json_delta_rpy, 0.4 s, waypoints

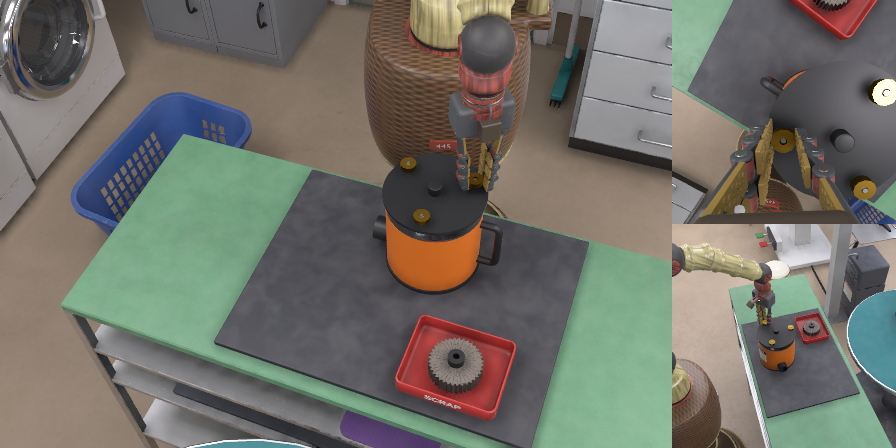R 527 53 1081, 0 0 -100, 33 -95 0, 25. Base. Camera 1472 -16 2124, -62 -12 -78, -10 99 -7

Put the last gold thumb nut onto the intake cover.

{"arm": {"position": {"x": -1.0, "y": -0.2, "z": 0.3}, "rotation": {"roll": 0.3, "pitch": 0.3, "yaw": -51.9}, "grip": 0.12}}
